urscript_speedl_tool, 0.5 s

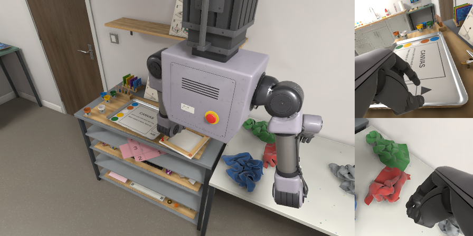R 601 772 790, -4 100 -8, 54 9 84, 0, tips 15 42 122, 21 52 126, 5 49 125, -12 42 60, -27 39 54. L -19 929 1219, -9 93 35, 97 16 -18, 9, tips 15 -29 124, 22 -63 126, 5 -44 74, -11 -40 66, -27 -38 60. Base. Camera 1019, 1 61 79, 100 -2 0

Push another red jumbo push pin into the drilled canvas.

speedl(in_tool([0.000, 0.000, 0.000, 0.00, 0.00, 0.00]), a=5) # right
rq_move(255) # right
set_thumb([0.000, 0.000, 0.000]) # right
set_index([0.000, 0.000, 0.000]) # right
set_middle([0.000, 0.000, 0.000]) # right
set_ring([0.000, 0.000, 0.000]) # right
set_little([0.000, 0.000, 0.000]) # right
speedl(in_tool([0.000, 0.000, 0.000, 0.00, 0.00, 0.00]), a=5) # left
rq_move(229) # left
set_thumb([0.000, 0.000, 0.000]) # left
set_index([0.000, 0.000, 0.000]) # left
set_middle([0.000, 0.000, 0.000]) # left
set_ring([0.000, 0.000, 0.000]) # left
set_little([0.000, 0.000, 0.000]) # left
set_base([0.069, -0.193, 0.003])
